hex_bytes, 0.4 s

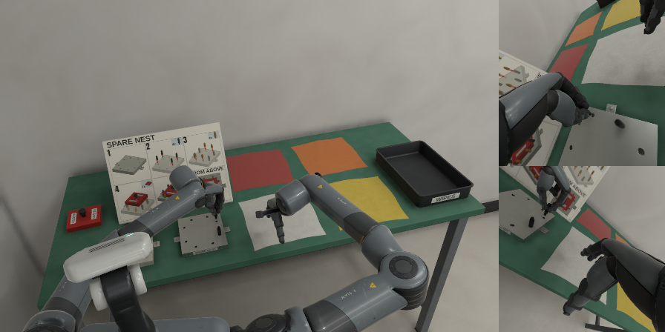R 38 858 887, 0 100 0, -19 0 98, 96, tips 17 -13 122, 29 106 123, 6 107 125, -18 107 121. L -164 886 1005, 0 100 0, -52 0 -85, 1, tips 16 -38 123, 24 -52 124, 6 -58 124, -14 -43 56. Base. Camera 1778, -3 58 82, 100 6 0

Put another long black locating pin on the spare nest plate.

800800800800800800000800800800800800800800800800800800800800807852800800800FFF800800800800800800800800800800800800800800800
